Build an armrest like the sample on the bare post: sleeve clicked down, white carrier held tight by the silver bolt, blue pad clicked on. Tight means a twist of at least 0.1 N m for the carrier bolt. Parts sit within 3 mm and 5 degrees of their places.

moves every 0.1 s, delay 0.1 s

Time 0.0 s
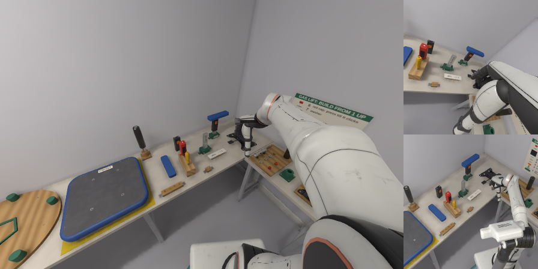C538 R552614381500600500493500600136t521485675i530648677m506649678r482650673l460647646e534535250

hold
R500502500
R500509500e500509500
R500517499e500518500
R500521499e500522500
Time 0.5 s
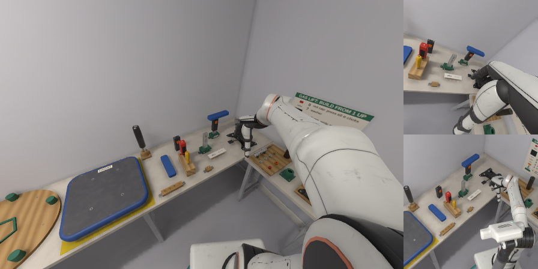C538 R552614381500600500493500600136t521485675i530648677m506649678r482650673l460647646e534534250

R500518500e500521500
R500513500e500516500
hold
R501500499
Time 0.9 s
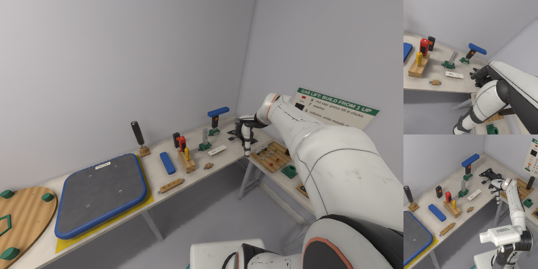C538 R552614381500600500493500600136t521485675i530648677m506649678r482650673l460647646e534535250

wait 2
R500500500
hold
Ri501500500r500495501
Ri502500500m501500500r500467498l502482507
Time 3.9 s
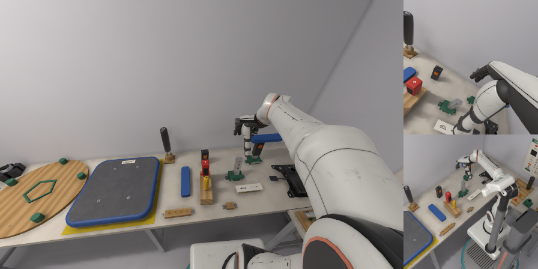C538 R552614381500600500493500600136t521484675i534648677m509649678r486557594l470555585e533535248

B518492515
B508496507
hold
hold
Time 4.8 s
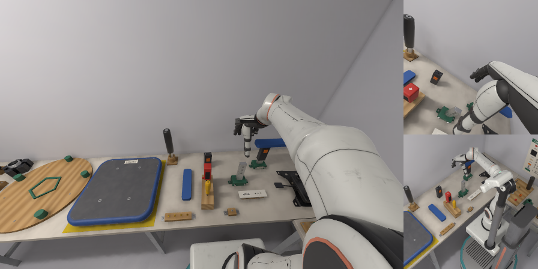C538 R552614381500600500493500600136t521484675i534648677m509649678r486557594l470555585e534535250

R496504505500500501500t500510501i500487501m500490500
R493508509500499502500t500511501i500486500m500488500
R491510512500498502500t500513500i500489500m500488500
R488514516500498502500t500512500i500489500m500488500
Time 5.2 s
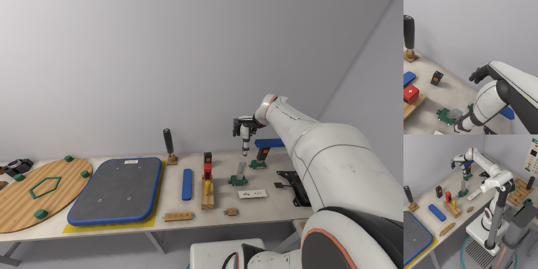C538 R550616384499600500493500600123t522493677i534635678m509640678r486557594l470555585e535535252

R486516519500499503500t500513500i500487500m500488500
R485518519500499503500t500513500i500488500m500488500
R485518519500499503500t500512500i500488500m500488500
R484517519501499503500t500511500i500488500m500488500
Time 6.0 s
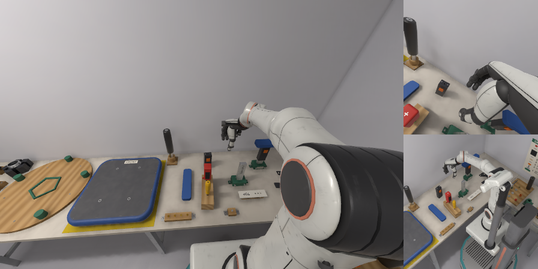C538 R538629399492600498488501599068t522521677i534609678m509612678r486557594l470555585e539535272

R484518518501499503500t500501500i500498500
R485518518501499503500t500512498i499493499m500494498r500500497l500501497
R485519518501499503500t500501500i500499500m500499500r500499500l500501500
R485519517501499503500t500499500i500502500m500501500r500500501l500500501
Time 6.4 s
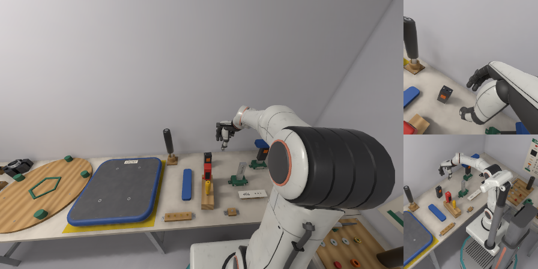C538 R530638408488599498486501599059t522526676i533605678m509606678r486557593l470555584e539537283

R485520516t500496501
R486521514501500502500
R488522512500500502500
R491521508
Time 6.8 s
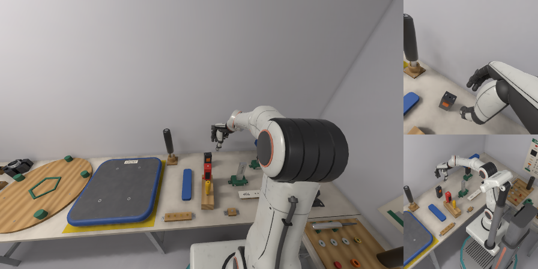C538 R523648416485599497485500599060t522526676i534607678m509607678r486557594l470556585e539540293

R493519505501500502500
R495517501
R497514499
R498509499
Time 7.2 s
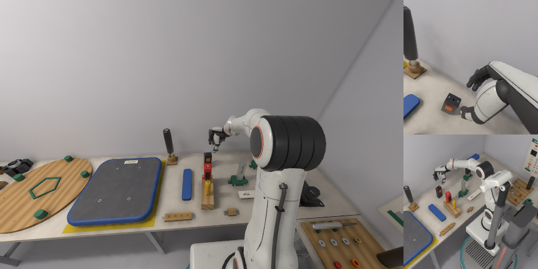C538 R520657419483598497484501599060t522526677i534607678m509607678r486557594l470556585e538543300

R499506499
R500503499
hold
hold
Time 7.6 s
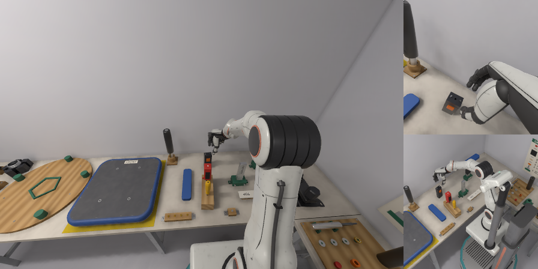C538 R519660419482598497485500599060t522526677i534607678m509607678r486557594l470556585e538543301

hold
hold
hold
R500498498
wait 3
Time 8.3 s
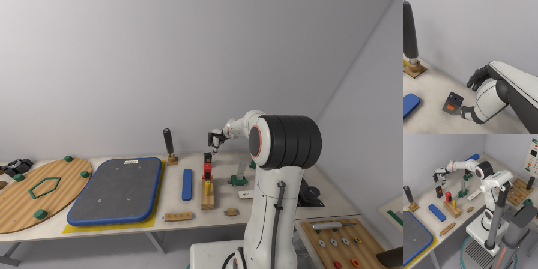C538 R519660418482598498485500599060t522526677i534607678m509607678r486557594l470556585e538543301

R495504496t500504500i500498500m500498500
R490510493t500506500i500495500m500496500
R486516491500500499500m500496500
R485519492t500504500i500496500m500496500
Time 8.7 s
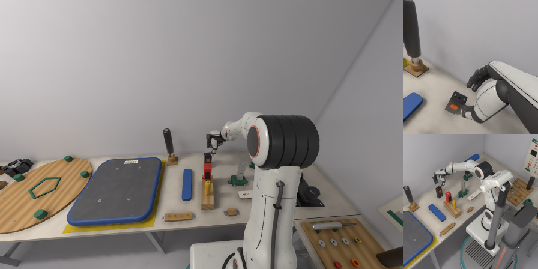C538 R517662417482598497484500599055t522529677i534605678m509606678r486557594l470556585e538543301

R488520494t500504500i500496500m500496500
R494517497i500496500m500496500
R498511498t499504500i500496500m500496500
R499505498t499504500i500496500m500496500
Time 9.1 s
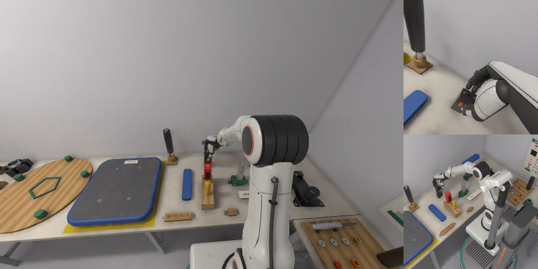C538 R512671415483599497485500599044t522534677i533599678m508600678r486557594l470556585e536545304

Rt500504500i500496500m500496500
Rt500504500i500496500m500496500
Rt500504500i500496500m500496500
Rt500504500i500496500m500496500
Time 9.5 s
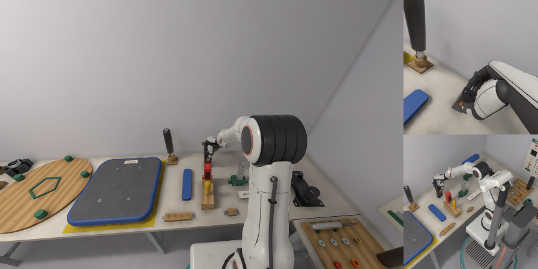C538 R512672415483599497484500599034t521539677i533594678m508595678r486557594l470556585e536545304

Rt500504500i500495500m500496500
Rt500499500i500501500m500496500
Rt500505499i500498500m500499500r500500499l501500499
Rt501514496i499494498m500496498r500500496l501501497
Rt502523493i499489497m500492496l501500496
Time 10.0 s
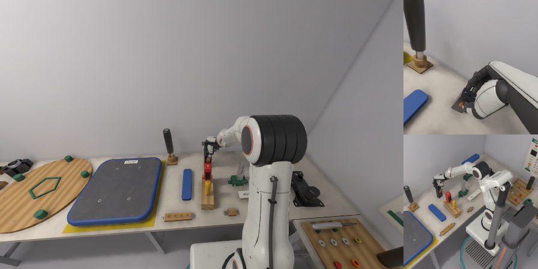C538 R512672415483599497485500599030t521540677i534592678m508591678r486557594l470556585e536545305

Rt502523493i498489497m500490496r500500496l501500496
Ri498488497m500489496r500500496l501501496
Rr500500496l501501496
Rr500501496
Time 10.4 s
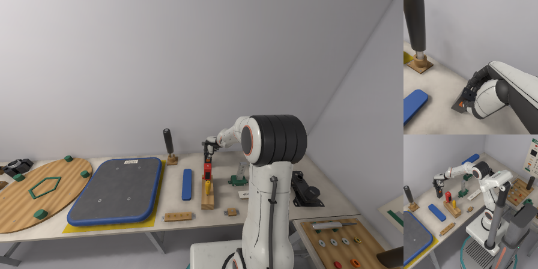C538 R512672415483599497485500599027t521544676i533591678m509591677r486557589l470556580e536545304

R500498500r500501496l500501497
R500493500
R501485499r499501496l500501497
R503475498
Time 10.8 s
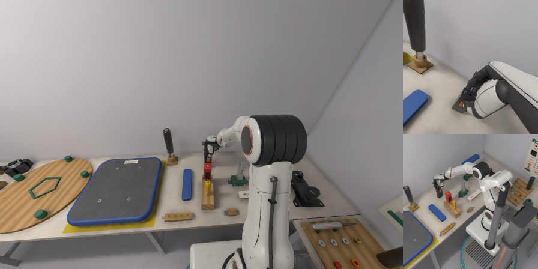C538 R512671415483599497485500599026t521543676i533591678m509591677r486558584l470558576e536545304

R507467497500500501500r499501497l500501497
R517458493
R528451488r500502498l500501498
R536451484
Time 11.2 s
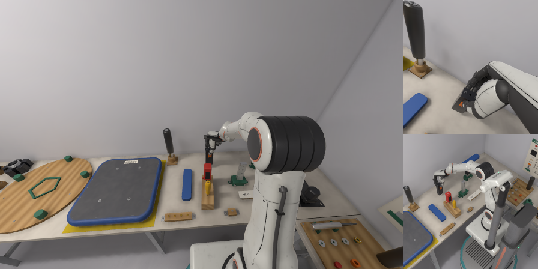C538 R515658414483598498485499599026t521543676i533591678m509591677r486558581l469559573e537541296

R540453482499501500500
R543456480r499502499
R545457479499502500500
R545459478500502500500
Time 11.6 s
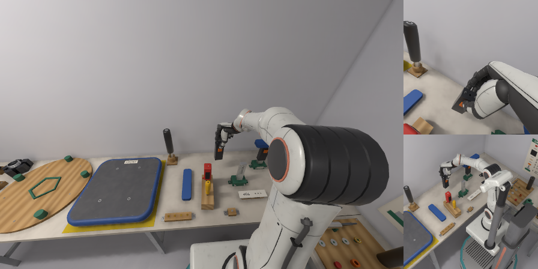C538 R531638406482598498486499599026t521543676i533591678m509591677r486560580l469560572e540536281

R545461477500502499500
R545463475499502499500
R543468474499503499500
R538475476
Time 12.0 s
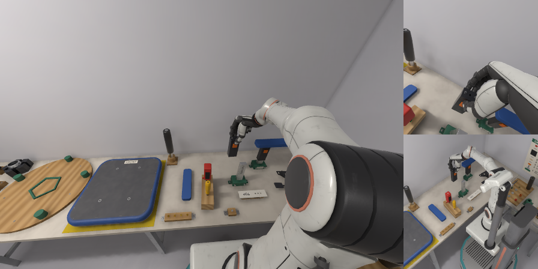C538 R548623398482598500489498599026t521543676i533591678m509591677r485561579l469560572e539535269

R531482478498502500500
R522489484
R515494489498501499500
R508497494
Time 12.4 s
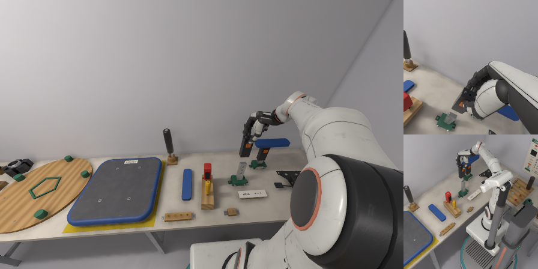C538 R564613388482598500493498600026t521543676i533591678m509591677r485561579l469560572e538535264

hold
hold
hold
hold
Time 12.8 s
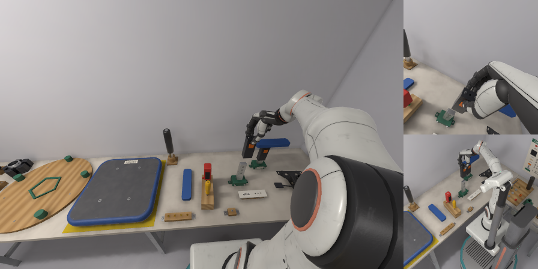C538 R566612386483599499494500600026t521543676i533591678m509591677r485561579l469560572e538534264

hold
R499500500
hold
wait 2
R499502497
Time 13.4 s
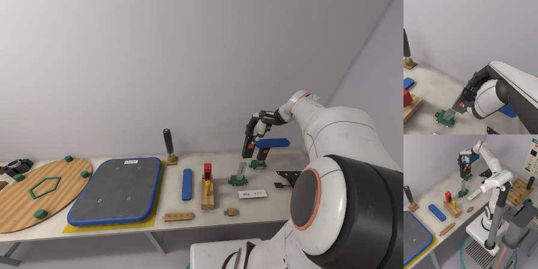C538 R566612387483599499494500600026t521543676i533591678m509591677r485561579l469560572e538534264

R498505494
R496508492500499501500
R495509492
R495511492500500501500
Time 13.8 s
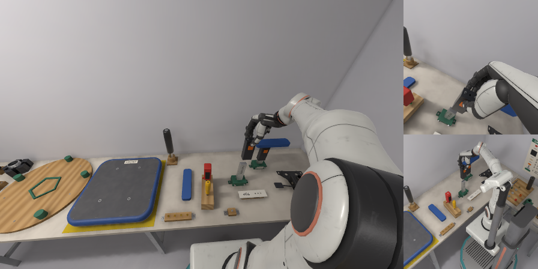C538 R565614385483599499494500600026t521543676i533591678m509591677r485561579l469560572e537534262

R496510493
R497508495
R499507498
R500506499
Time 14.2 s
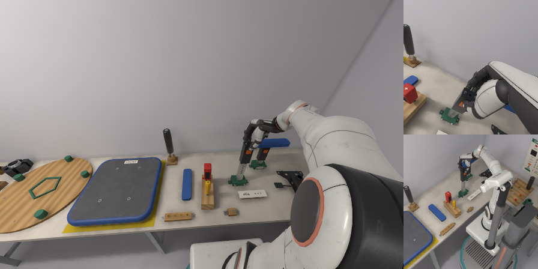C538 R563619382482598499493500600026t521543676i533591678m509591677r485561579l469560572e536535261

R500505499
R500504499
R500505499
R500505500
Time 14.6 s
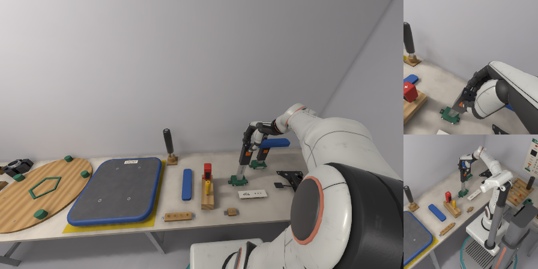C538 R563622382482598499493500600026t521543676i533591678m509591677r485561579l469560572e536535261

R500504500
R500502499
hold
hold
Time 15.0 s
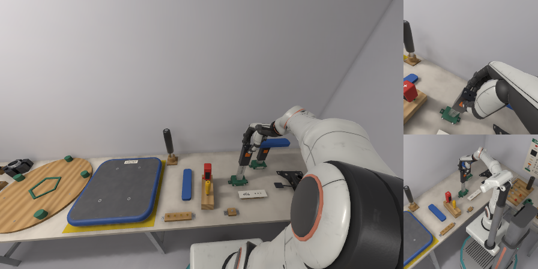C538 R563624382482598499493500600026t521543676i533591678m509591677r485561579l469560572e537534262

hold
R500504500t505533488i498483494m499484493r500500501l500500501
R500511500t506540484i498479492m499480491
R500518499t506542483i497478492m499479491
R500523499r500501499l501500500
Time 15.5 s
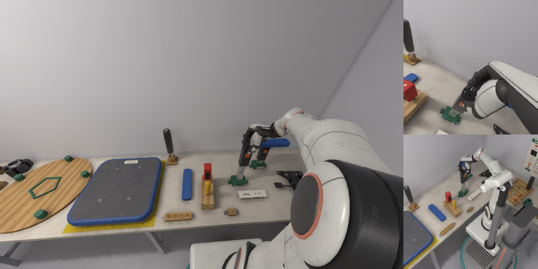C538 R563625382482598499493500600026t522544676i534591678m509591677r485561580l468560572e537534262

R500527499
R500530499
R500531499
R500530498
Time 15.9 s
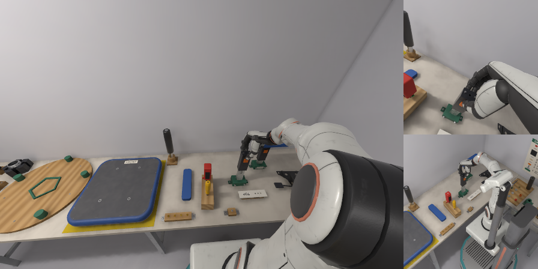C538 R563638382482598499493500600025t522544676i534590678m510590677r486561580l469560572e539535266

R500525498
R500520498
R500514498
R500509498
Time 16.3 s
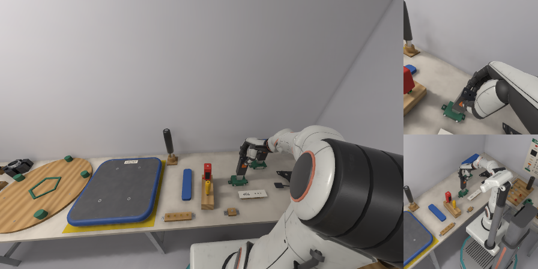C538 R563649382482598499493500600025t522544676i534590678m510590677r486561580l469560572e541535271

R500506498
R500505498
R500504498
R500504498
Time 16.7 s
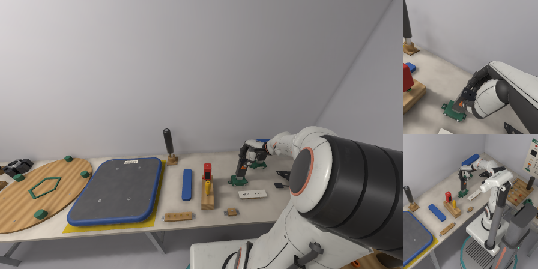C538 R563652382482598499493500600025t522544676i534590678m510591677r486561580l469560572e542535272

R500505497
R500507497
R499508498
R499510498
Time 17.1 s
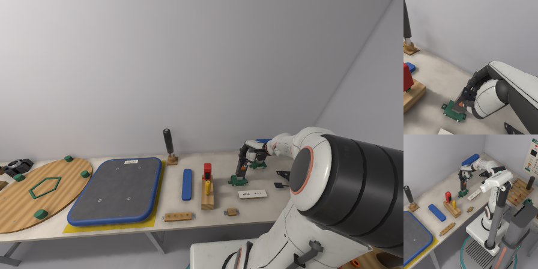C538 R563652382482598500493499600025t522544676i534590678m510591677r486561580l469560572e543535273

Rt504542483m498480492
hold
hold
R500506497
R500504497
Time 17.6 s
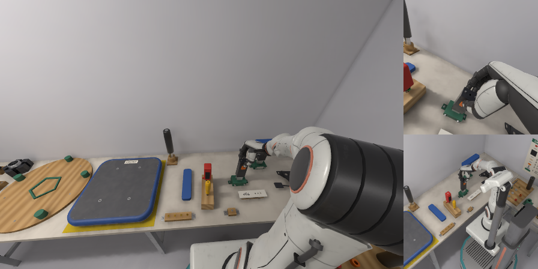C538 R563653383482598500493499600025t522544676i534590678m509590677r486561580l469560572e543535274

R500502497
R500499497
R500498498
R500497498
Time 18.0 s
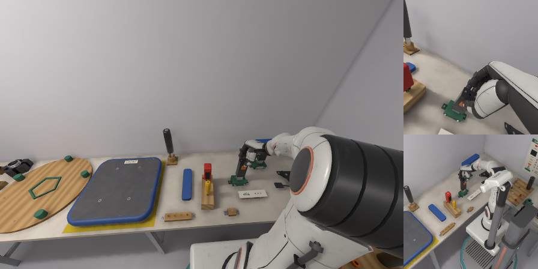C538 R563652382482598499493499600025t522545676i533591678m509591678r486561580l469560572e542535272

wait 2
R500498498t503532489i498483495m499484494
Rt501511497i499494498m500494498
Rt500499500i500501500m500501500
R500498498t500499500i500501500m500501500
R500497498t500498500i500501500m500501500
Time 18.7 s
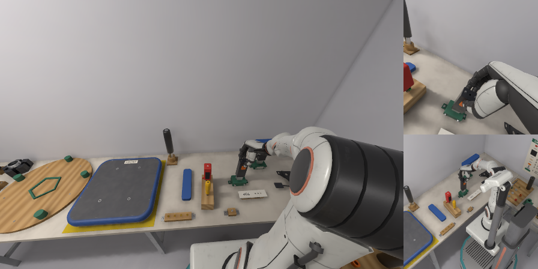C538 R563652382482598499493500600028t522544676i533593678m509593678r486561580l469560572e542535272

R500496499t500498500i500501500m500501500
R500490499t500493500i500504499m500504499r500499502l500499502
R500483499t500488500i500511499m500511499r500500505l500500504
R500476500t500484500i500516499m500516499r500499506l500498505
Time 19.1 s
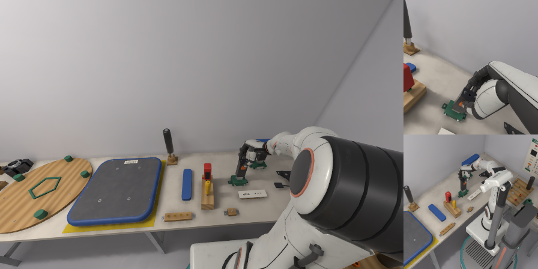C538 R563651382482598499493500600032t522542676i534595679m509595679r486561580l469560572e542535271

R497472501499501500500t500482500i500517500m500517500r501495507l501497508
R490473503497504500500t500482500i500516500m500516500r500496506
R483478506495508500500i500510500m500510500r500498506l501499503
R478486508494510499500t500493500i500505500m500505500r500501505l501500502
